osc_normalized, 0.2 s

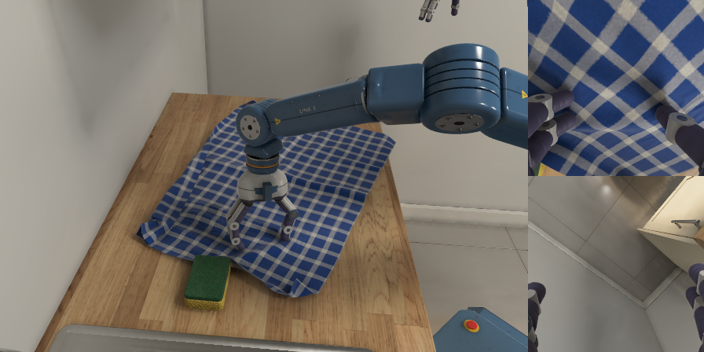R 693 -256 227, -2 7 -100, 5 100 7, 126, tips 0 -75 146, 12 74 147, -12 74 147. L 469 622 18, -16 11 -98, -44 -90 -3, 74, tips 0 46 145, 12 -46 146, -12 -45 147. Camera -14 1048 646, 60 -53 -60, -65 -76 2

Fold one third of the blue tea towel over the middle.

[0.000, 0.000, 0.000, 0.000, 0.000, 0.000, -1.00, 0.000, 0.000, 0.000, 0.000, 0.000, 0.000, 0.000, 0.000, 0.000, -0.091, -0.050, -0.001, 0.005, 0.003, 0.041, -0.19, 0.000, 0.000, 0.000, 0.000, 0.000, 0.000, 0.000, 0.000, 0.000]
